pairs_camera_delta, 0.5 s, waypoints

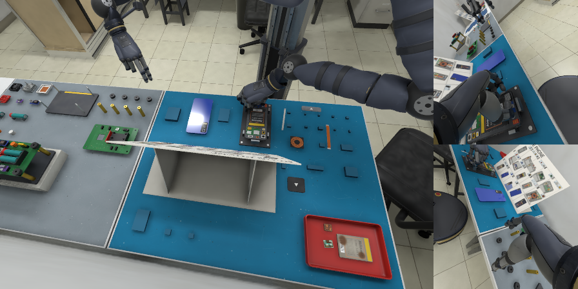R -285 -285 796, 6 50 87, 53 72 -45, 94, tips 15 -8 124, 24 101 126, 6 102 125, -10 40 66, -21 39 60. L 132 -150 791, 5 48 88, 100 5 -8, 13, tips 18 -27 107, 18 -67 108, 6 -43 68, -10 -42 59, -22 -40 53. Base. Camera 649, -5 -49 -87

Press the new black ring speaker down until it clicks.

R: grip=+1 thumb thumb_x=+0 thumb_y=-1 thumb_z=+0 index index_x=+0 index_y=+0 index_z=+0 ring ring_x=+0 ring_y=+0 ring_z=+0 little little_x=+0 little_y=+0 little_z=+0 | L: position x=+0 y=-1 z=+0 rotation rx=+2.2 ry=+1.5 rz=+2.1 grip=-7 thumb thumb_x=+0 thumb_y=-4 thumb_z=-1 index index_x=+0 index_y=+6 index_z=-1 middle middle_x=+0 middle_y=-1 middle_z=+6 ring ring_x=+0 ring_y=+2 ring_z=+7 little little_x=+0 little_y=+1 little_z=+6 | base forward=+0 left=+0 turn_left=+0.0
